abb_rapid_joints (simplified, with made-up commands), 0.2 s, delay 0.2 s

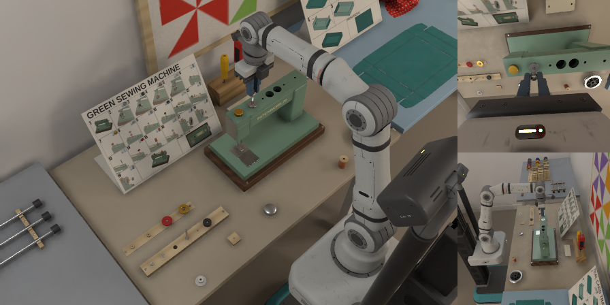R joints 0 12 82 0 86 1, 550 -1 1082, -1 0 -100, -2 -100 0, 14. Torso joints 342. Base. Camera -146 721 2079, 45 -41 -79, -67 -75 0
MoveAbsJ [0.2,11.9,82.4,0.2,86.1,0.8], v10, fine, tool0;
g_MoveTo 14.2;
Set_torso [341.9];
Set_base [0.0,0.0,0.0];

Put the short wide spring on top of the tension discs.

MoveAbsJ [0.3,11.8,84.0,0.2,84.6,0.7], v40, fine, tool0;
g_MoveTo 0.0;
